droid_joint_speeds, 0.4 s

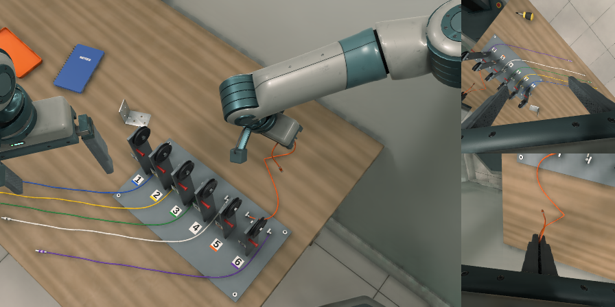R joints 79 -16 -114 64 82 -88 132, 554 121 131, 7 -38 -92, 75 63 -20, 2. L joints -21 111 13 114 105 -74 28, 465 516 390, 0 0 -100, 0 100 0, 128. Torso joints 883. Camera 134 303 1041, 42 -6 -91, -23 -97 -4

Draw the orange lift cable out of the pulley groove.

[-0.33, 0.01, 0.04, -0.43, -0.07, 0.26, -0.32, 1.00, 0.00, 0.00, 0.00, 0.00, 0.00, 0.00, 0.00, 0.00, 0.000]
